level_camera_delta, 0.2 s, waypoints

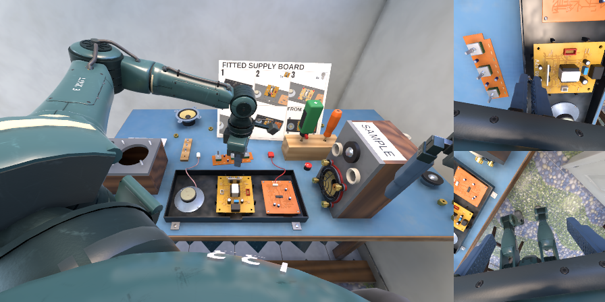R 275 217 108, 0 100 0, 77 0 -64, 110. L 36 437 397, -1 100 0, -26 0 -97, 8. Base. Head 40 45. Camera 524, 0 70 71, 100 0 0

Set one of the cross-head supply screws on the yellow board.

R500500500 L534527483500500499492 B500500500
